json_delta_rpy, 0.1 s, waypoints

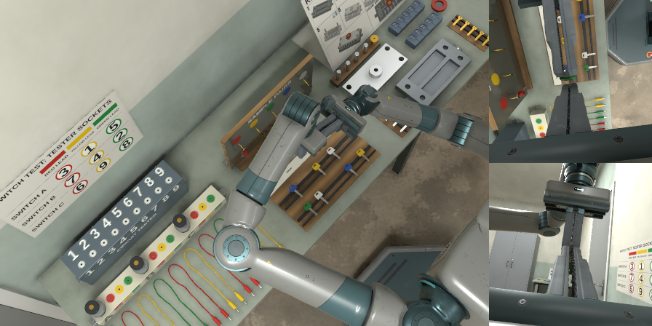R 568 32 341, 0 88 47, 100 0 0, 6. L 568 78 323, 0 0 -100, -100 0 0, 1. Base. Camera 185 508 1813, 30 -19 -94, -71 -70 -8

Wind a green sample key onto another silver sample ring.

{"right": {"position": {"x": 0.1, "y": 0.4, "z": 0.5}, "rotation": {"roll": -0.3, "pitch": 0.2, "yaw": 0.1}, "grip": 0.00}, "left": {"position": {"x": -0.2, "y": -0.7, "z": -0.1}, "rotation": {"roll": 0.2, "pitch": 0.2, "yaw": 0.0}, "grip": 0.00}}
